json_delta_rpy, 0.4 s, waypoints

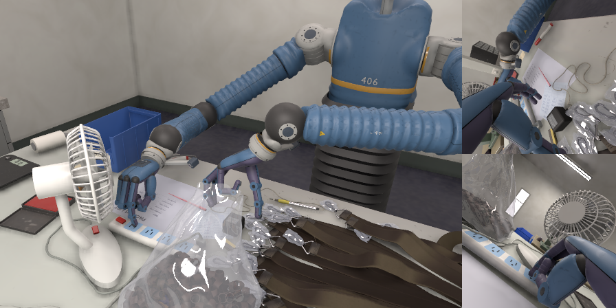R 987 -358 784, 54 17 -83, 84 1 55, 0, tips 22 47 90, 15 42 142, 6 35 80, -9 31 71. L 862 -157 819, 29 6 -95, -2 100 5, 104, tips 15 17 141, 24 -103 142, 6 -101 142, -9 -31 70. Camera 1455 145 1300, -78 -42 -46, -48 88 2

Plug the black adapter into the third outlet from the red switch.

{"right": {"position": {"x": 1.7, "y": 0.2, "z": -8.7}, "rotation": {"roll": -0.3, "pitch": 0.8, "yaw": -0.2}, "thumb": {"thumb_x": -0.1, "thumb_y": -0.1, "thumb_z": -0.1}, "index": {"index_x": -1.0, "index_y": 4.7, "index_z": 2.1}, "middle": {"middle_x": -0.2, "middle_y": -0.2, "middle_z": 0.6}, "ring": {"ring_x": 0.0, "ring_y": 0.0, "ring_z": -0.1}}, "left": {"position": {"x": 0.4, "y": 0.0, "z": -12.1}, "rotation": {"roll": 0.0, "pitch": -0.1, "yaw": 0.4}, "grip": 0.78, "thumb": {"thumb_x": 0.1, "thumb_y": -6.0, "thumb_z": 1.5}, "index": {"index_x": -0.2, "index_y": 6.5, "index_z": 0.0}, "middle": {"middle_x": 0.0, "middle_y": 8.2, "middle_z": 0.0}, "ring": {"ring_x": 0.0, "ring_y": -0.2, "ring_z": -0.3}}}
